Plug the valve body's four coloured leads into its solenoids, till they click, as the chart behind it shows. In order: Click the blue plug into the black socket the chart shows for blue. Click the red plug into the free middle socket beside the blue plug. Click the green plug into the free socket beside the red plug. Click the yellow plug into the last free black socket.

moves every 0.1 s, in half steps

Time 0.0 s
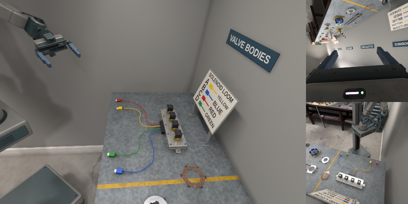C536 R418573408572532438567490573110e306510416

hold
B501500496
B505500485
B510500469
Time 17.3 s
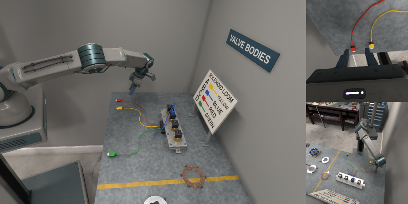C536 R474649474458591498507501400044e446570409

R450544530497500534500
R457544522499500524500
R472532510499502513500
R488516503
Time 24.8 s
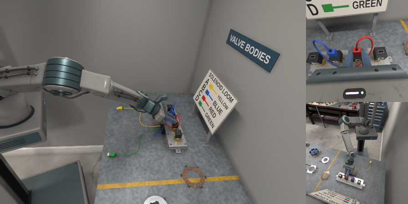C536 R541648412582557508510500400021e441563360

R500540500
hold
hold
R500528500
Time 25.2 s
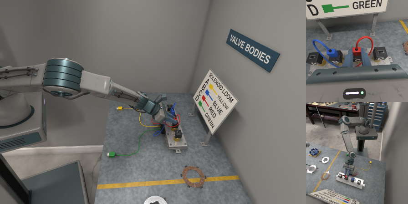C536 R541648412582556508510500400021e441564360

R500516500
R500506500
R500500500
R500498500
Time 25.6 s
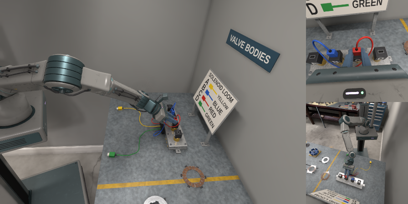C536 R542648411581559508510500400021e440561362

hold
hold
R498498501500500500523
hold
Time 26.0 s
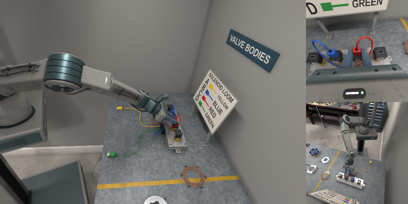C536 R542648411580559508510500400038e440560362

hold
hold
R491494499
R475482497e486484482
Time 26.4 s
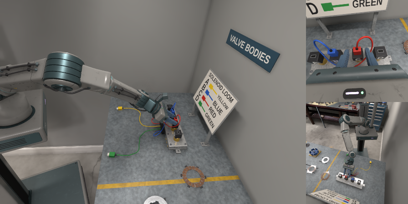C536 R540647412580559508510500400044e440560362

R459472495501500508500
R448470494501500523500
R446472494499500533500
R449476491498500536500e465412556
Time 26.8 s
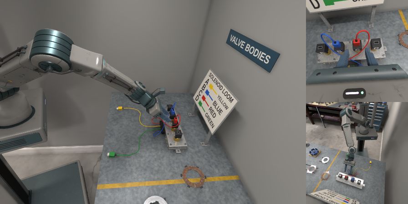C536 R530642410570571507509501400044e434546365

R454480482499500535500e469442524
R453488470500502537500e476476480
R448496463499502539500
R444502460498500542500
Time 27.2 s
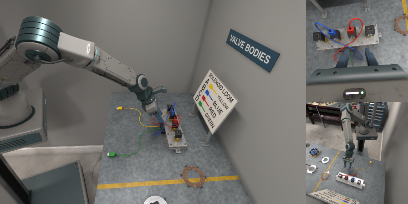C536 R520640404549587506508502400044e429539364

R444506458498500542500
R445510456498500542500
R447510455498500542500
R447512455498500542500
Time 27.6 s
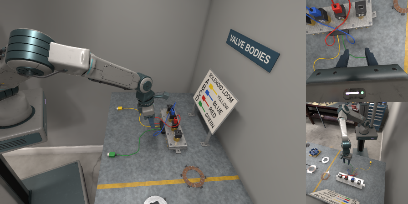C536 R508641395522598505507504400044e428544353

R448514454498502542500
R448516454498502542500
R448518454498502542500
R448518454497500540500
